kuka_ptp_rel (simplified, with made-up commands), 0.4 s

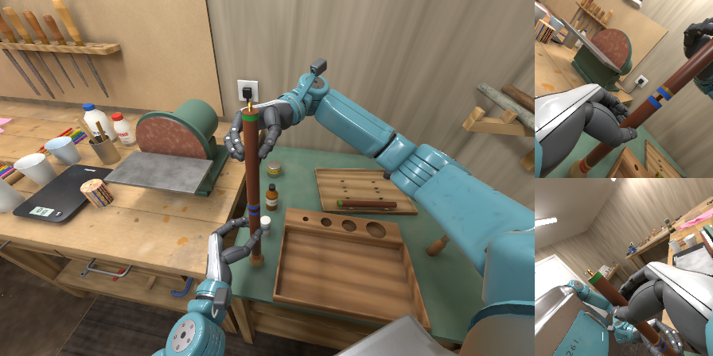R joints 66 38 -47 82 145 -87 13, 400 -111 394, -89 44 -14, 45 90 1, 18, tips 15 29 124, 20 61 125, 5 63 125. L joints 16 17 -65 114 -50 -40 151, 395 -100 184, 34 -94 -9, -94 -34 0, 19, tips 15 -28 124, 22 -62 126, 4 -63 125. Torso joints 340. Base. Head -22 44. Camera 133 -31 600, 67 -27 -69, -38 -93 0

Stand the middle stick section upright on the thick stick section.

R: PTP_REL {A1 -0.71, A2 -0.11, A3 -0.08, A4 -0.34, A5 -0.37, A6 -0.19, A7 -0.84}
R: GRIP(3.4)
L: GRIP(4.2)
